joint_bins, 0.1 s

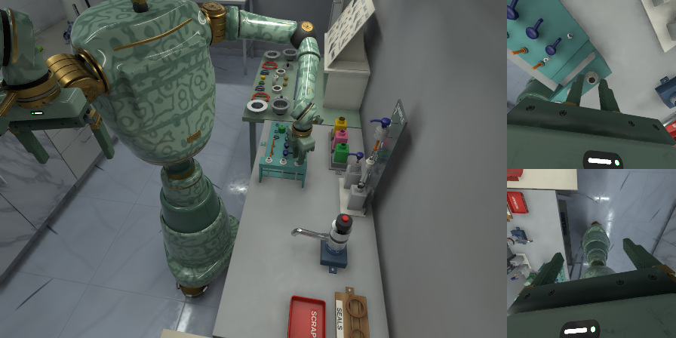R joints 158 78 -118 124 -117 146 -144, 278 -361 522, 0 0 -100, -72 -69 -1, 110. L joints 82 46 -111 102 96 -75 145, 418 242 135, 1 0 -100, 89 -45 1, 28. Torso joints 458. Base. Camera 782 -453 880, -44 53 -72, 78 63 -1

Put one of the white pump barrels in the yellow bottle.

128 128 128 128 128 128 128 255 126 127 128 126 126 130 127 66 128 128 128 128
